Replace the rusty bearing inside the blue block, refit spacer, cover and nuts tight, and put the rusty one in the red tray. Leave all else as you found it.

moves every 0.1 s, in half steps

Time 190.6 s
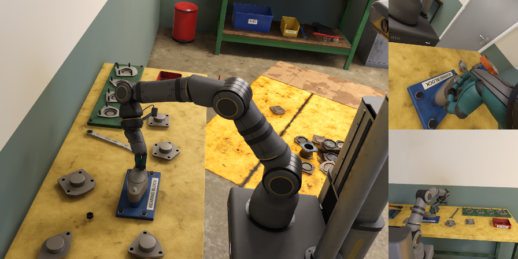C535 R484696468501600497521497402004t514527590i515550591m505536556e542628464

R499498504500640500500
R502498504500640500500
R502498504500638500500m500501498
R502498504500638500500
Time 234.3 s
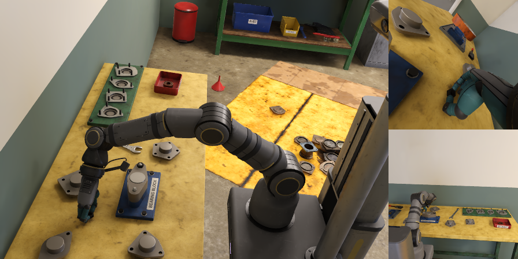C535 R455713432499600497476497403006t515525590i515551591m506536561e531639450

R500490500m500500497
R500478500500498500500t501509497i502491496m500500497
R502458501500490500500i501491496
R502438501500482500500m500500497
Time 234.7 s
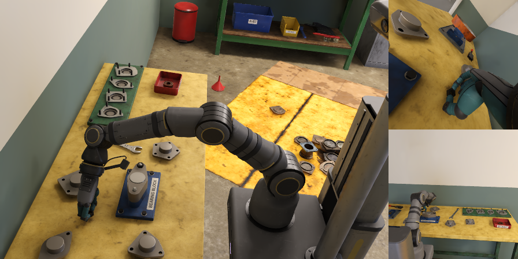C535 R455711432499600497477497403006t515525590i516550591m506537558e531639450

R505414503500470500500
R513398506498456499500
R533400515501434498500m500500498
R557416523501414498500
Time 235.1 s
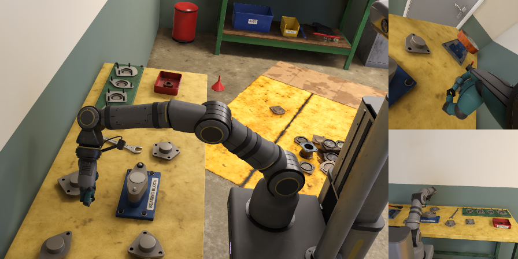C535 R456697432499600496495496400006t515525591i515550591m506537555e531640452

R577446531500400500500
R591472536498394499500m500501499
R597490537498394499500e511484486
R597498537499396497500
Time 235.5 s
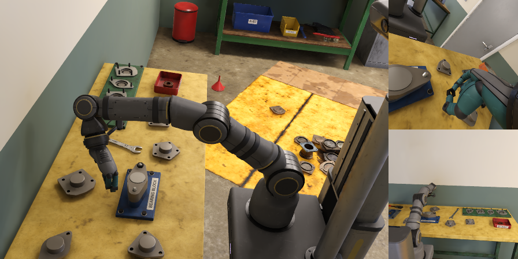C535 R470688438501600497554497416006t515525591i515550592m506537553e530640453

R586504532499408497500
R569510526499424497500
R546518518501446498500
R525522509501466498500
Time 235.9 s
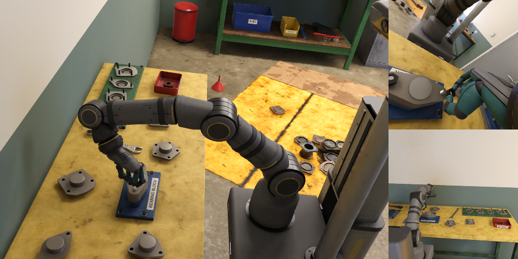C535 R482690443503600498586497449006t515525591i515550592m506538553e534635449

R512518503
hold
hold
hold
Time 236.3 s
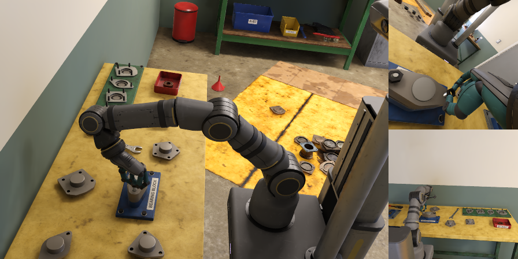C535 R484692443503600499589496455006t515525591i515550592m506538553e534635449

hold
R500504500
R501512498
R502516497
R501516498
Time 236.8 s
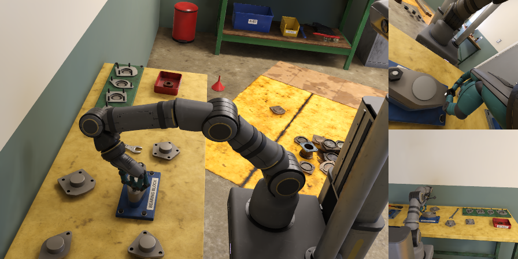C535 R484694442503600499589496455006t515525591i515550592m506538553e534635449

R500512500
hold
hold
hold
R499502504500510500500t500512494i502488493
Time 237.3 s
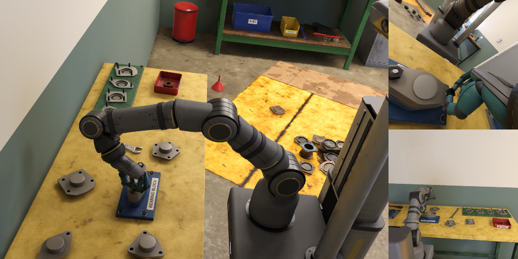C535 R484695442503600499589496455006t515525590i515550591m506538553e534635448

R498502506500524500500t501513494i503487493
R498502506500560500500
R496502507500596500500
R496502507500624500500
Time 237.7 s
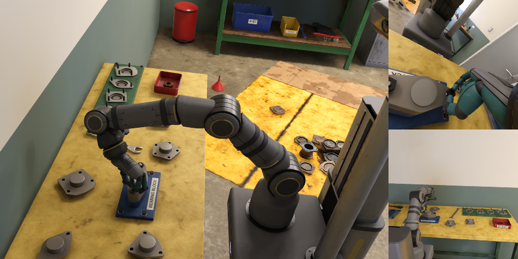C535 R484695442503600498580496440006t514525590i515550591m506538553e536632451

R497502508500636500500
R498502506500640500500e583434504
R500502507500640500500
R500500507500640500500
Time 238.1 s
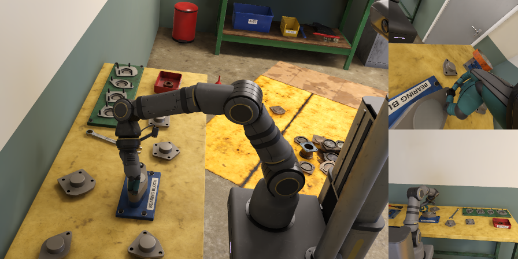C535 R483695443500600497508497400006t514525590i515550591m506538553e549622452

R503500507498640499500
R503502507498638499500
R504502505498636499500
R506502506500624500500
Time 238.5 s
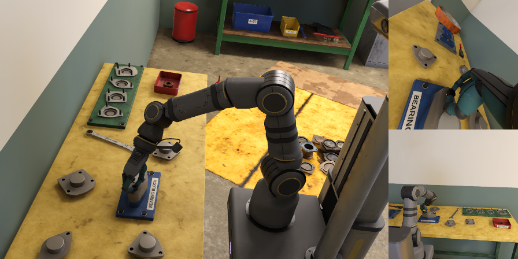C535 R483695444498600497443497418006t514525590i515550592m506538553e567614452

R507502504500610500500
R506502502500592500500
R506502502500578500500
R504502501500568500500
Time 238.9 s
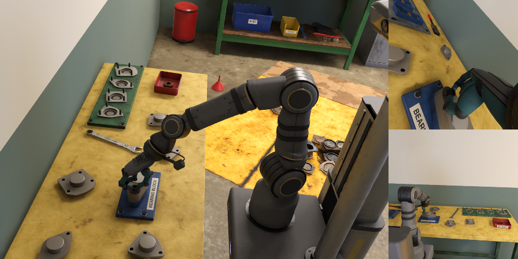C535 R483695444497600500404497471006t515526590i515551592m506538553e578612453

R504502498499562502500
R504502498499560502500
R504502498499562502500
R504502498500566500500
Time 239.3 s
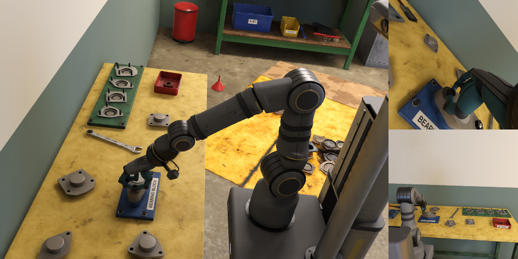C535 R484695444497600500400497505006t515526590i515551592m506538553e580612452

R504502498500572500500
R502500497500586500500
R502500497501604503500
R502500497501620503500
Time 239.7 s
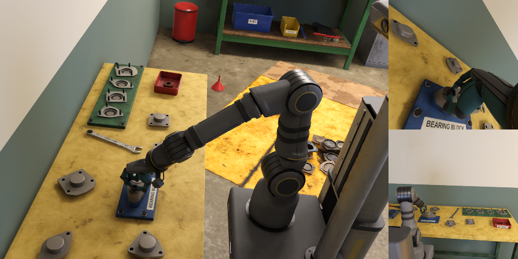C535 R484695444498600501409498542006t515526590i515551592m506538553e577612450

R501500496501630503500
R501500496502636501500
R501500496500638500500
R499500494500638500500
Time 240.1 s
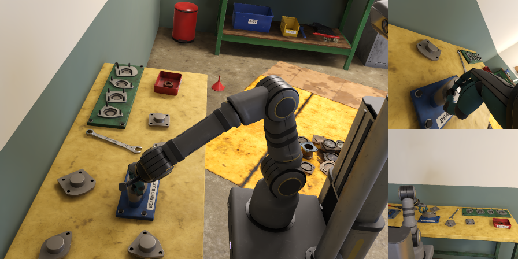C535 R485695444499600503470497595006t514526591i515551592m506538553e561616446

R498500496500638500500
R498500496501638498500
R498500496501638498500
R497500498501638498500
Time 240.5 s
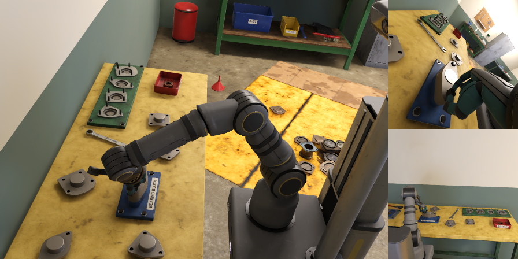C535 R485695443502600503545497589006t514526590i515551592m506538553e545626442

R497500498500632500500
R496500499500594500500
R496500499500552500500
hold
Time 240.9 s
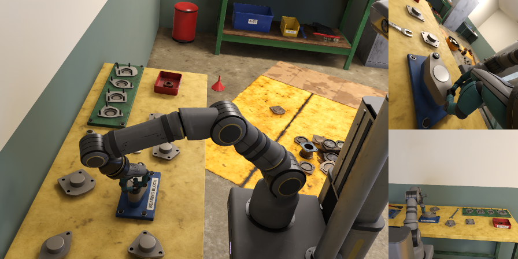C535 R485695443503600501587497549006t515526590i515551592m506538553e536633443

hold
Ri503486491
hold
Rt501506497i502492496
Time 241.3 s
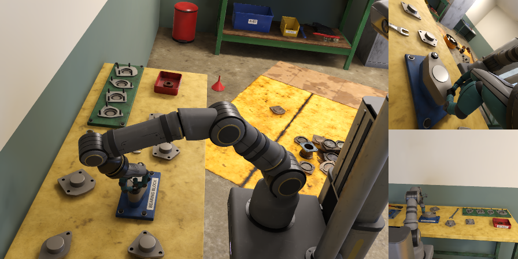C535 R485695443503600501588497547006t515526590i515551592m506538553e536634443

Rt500501500i500499500
R496498502t500499500i500501500
R498496503500498500500t500498500i500502500
R501496503500474500500t500497500i500502500
R501496503500430500500t500497500i500502500
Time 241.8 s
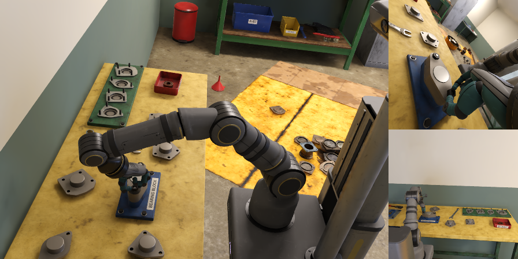C535 R484695443503600501585497553009t515524590i515554593m506538553e536634443

R502498501500390500500t499495500i499506499m500499503
R502496501500368500500t499497500i499505499m500500505
R503498502502360501500m500500505
R502498504502358501500m500500505
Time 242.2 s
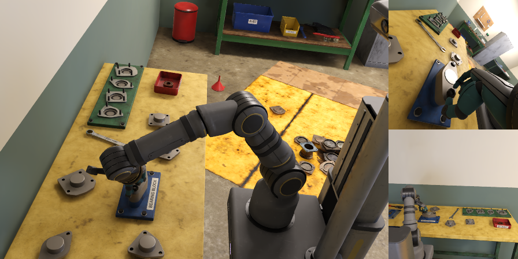C535 R484694443501600503528497596015t514520590i514559592m506537558e547625441

R502498504500358500500m500500504
R501498503500358500500m500500503
R499498504500358500500
R499500504500358500500
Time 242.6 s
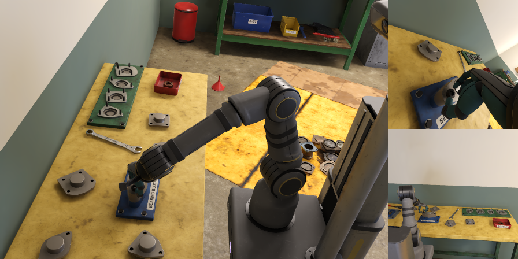C535 R484694444498600503450497586015t514520590i514559592m506537562e564615446

R499500502500362500500
R499502502500370500500
R500500500500382500500
R499500502499402502500
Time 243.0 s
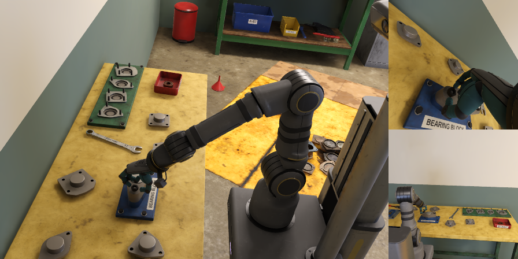C535 R485695444498600501405498531015t514520590i514559592m506537562e579612450

R496498502499420502500
R495498504499430502500
R495498504499434502500
R494498501499434502500
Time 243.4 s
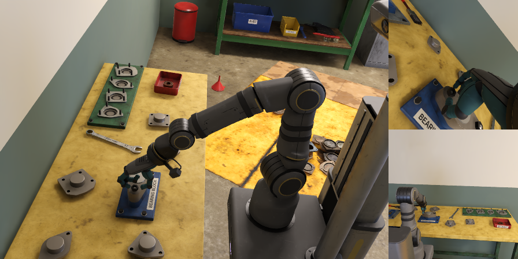C535 R484695444497600499400497491015t514520590i514559592m506537562e581612453

R496500499500428500500
R496498499500420500500
R494498498499404502500
R494496498498386503500
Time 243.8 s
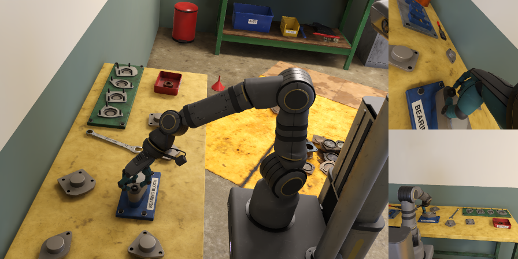C535 R484695444499600499415498448015t514520590i514559592m506537562e576612453

R495498497498370503500
R497498498498360503500
R497500498497356501500
R499502497498356499500
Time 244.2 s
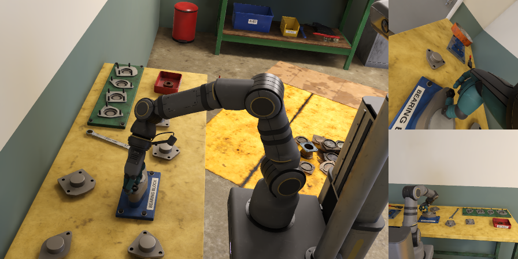C535 R483694443499600497477497403015t514520590i514559592m506537562e558617451

R501504498498358499500
R503504499498358499500e400568492
R503502499498358499500
R501502498498358499500
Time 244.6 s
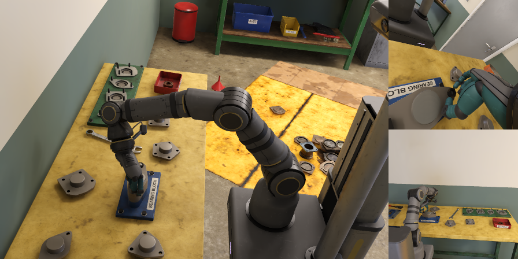C535 R483695443502600497555497417015t514520590i514559592m506537562e541628450

R501500498500384500500
R501500498500426500500
hold
hold
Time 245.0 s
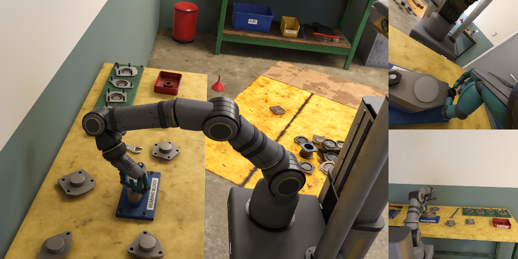C535 R484695443503600498584497446015t514520590i514559592m506537562e535634448

hold
hold
Rt501505500i501495500
hold
Ri501495500
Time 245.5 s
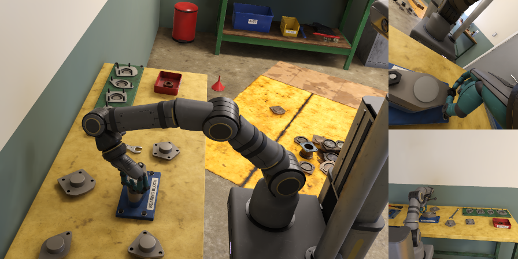C535 R484695443503600498585497447009t514524590i515555592m506537562e535634448

Ri500495500
Ri500495500
Rt500497500i500497500
Rt500503498i501495497
Rt501510495i502489493m500500497
Rt501515492i503485490
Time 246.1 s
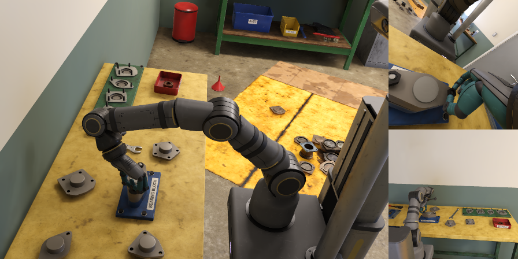C535 R484695443503600498584497447006t515526590i515551591m506537560e535634448

Rt501514493i503486491
R498498503500524500500t502515493i504484491m500500497
R499498504500564500500
R498498503500604500500m500500497e543458514
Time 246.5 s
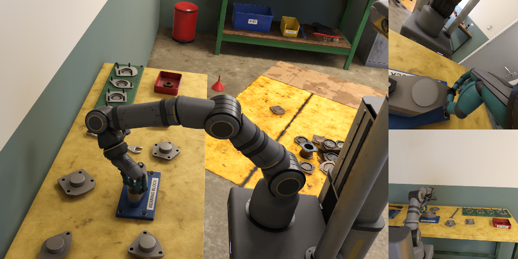C535 R484695443502600498573497432005t515527590i515551592m506537557e536633449

R498498506500628500500
R498500506500638500500m500500498
R500500507500640500500
R501500506498640499500m500500498
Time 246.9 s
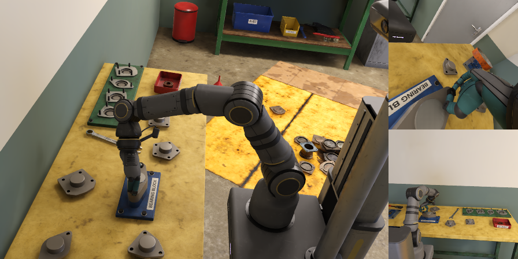C535 R483695443500600497516497401005t516527590i515551592m506537555e547624451

R501500506498638499500
R504500505498638499500
R504500505501638498500
R505500503500632500500
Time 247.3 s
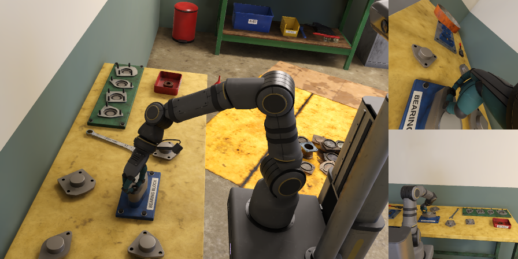C535 R483696444498600498434497425004t515527590i515550591m506537553e565615451

R505500503500616500500
R503500502500598500500
R503500502500582500500
R503498502500570500500
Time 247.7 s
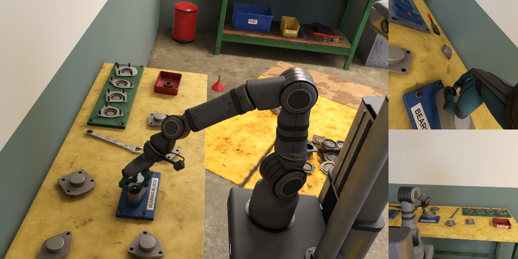C535 R484696444498600499404498471004t515527590i515550591m506537553e577612453

R503498499501564503500
R503498499501560503500
R503498499501560503500
R503500499499562502500
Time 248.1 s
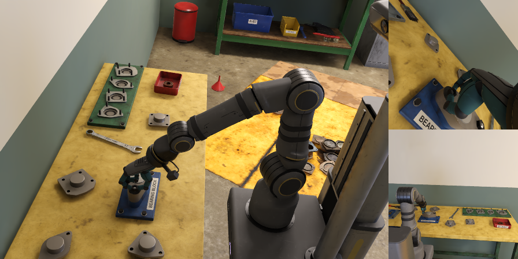C535 R484696444497600500400497505004t515527590i515550591m506537553e580612452

R503500499499566502500
R503498499502578501500
R503498499502596501500
R501498498502614501500
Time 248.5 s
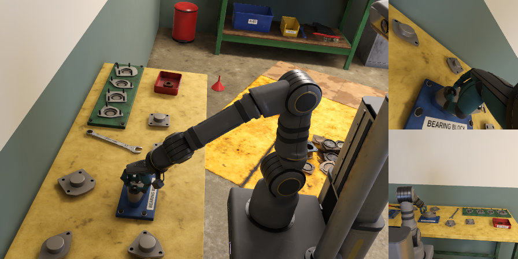C535 R484696444498600501413498549004t515527590i515550591m506537553e578612450

R501498498502626501500
R501498498502634501500
R499498497502638501500
R501498496502638501500
